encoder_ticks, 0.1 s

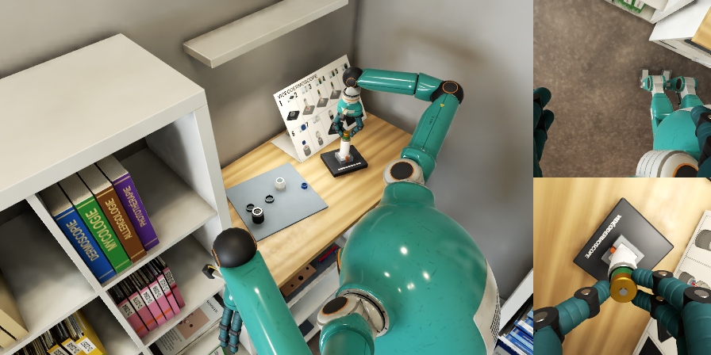R joints 103 126 -74 110 111 -89 7, 355 -515 161, 0 1 -100, 100 3 0, 17, tips 0 -18 145, 12 17 146, -12 15 146. L joints 73 137 -8 118 -34 106 -55, 265 339 345, 1 -1 -100, 0 -100 1, 126, tips 0 75 145, 12 -74 147, -12 -74 147. Torso joints 381. Base. Camera 11 621 1120, 38 -59 -71, -87 -48 -6
3214,3481,1204,3296,3310,1035,2133,17,0,-18,145,12,17,146,-12,15,146,2873,3610,1961,3386,1655,3251,1418,126,0,75,145,12,-74,147,-12,-74,147,381,0,0,2048

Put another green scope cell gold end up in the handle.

3210,3481,1198,3300,3308,1044,2132,3,0,-9,142,12,9,144,-12,8,144,2873,3610,1961,3386,1655,3251,1418,126,0,75,145,12,-74,147,-12,-74,147,381,0,0,2048
